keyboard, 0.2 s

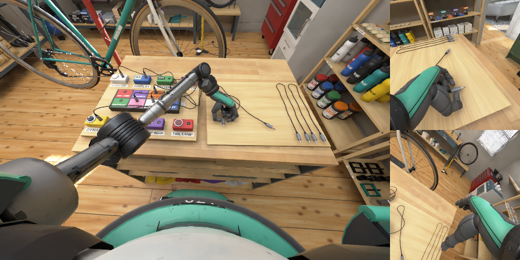R 327 42 434, 0 100 0, 5 0 100, 96, tips 15 -12 123, 21 106 124, 4 106 125, -13 107 122, -28 104 102. L 120 463 311, -1 87 -50, -100 0 2, 9, tips 18 -29 106, 18 -64 107, 6 -43 74, -10 -40 66, -21 -39 59. Base. Head 3 53. Camera 468, 0 86 51, 100 1 0

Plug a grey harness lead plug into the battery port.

-
